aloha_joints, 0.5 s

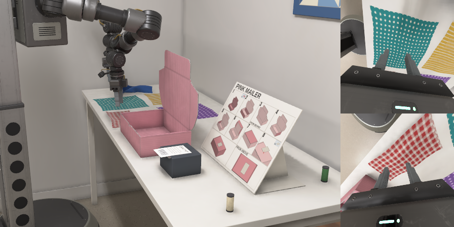R joints 77 24 -118 120 -66 -30 44, 362 -182 871, 5 0 -100, 65 76 3, 46. L joints 85 17 -115 99 -64 -11 68, 482 135 911, 4 -1 -100, 97 -22 4, 44. Torso joints 856. Base. Camera -465 -1983 1412, 50 81 -29, 85 -52 1
[1.485, 0.301, -1.999, 1.736, -1.121, -0.194, 1.193, 0.40, 1.346, 0.417, -2.068, 2.102, -1.157, -0.521, 0.772, 0.42, 0.856, 0.000, 0.000, 0.000]

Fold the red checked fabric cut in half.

[1.503, 0.365, -2.008, 1.645, -1.109, -0.109, 1.046, 0.41, 1.351, 0.371, -2.081, 2.000, -1.098, -0.440, 0.419, 0.42, 0.856, 0.000, 0.000, 0.000]
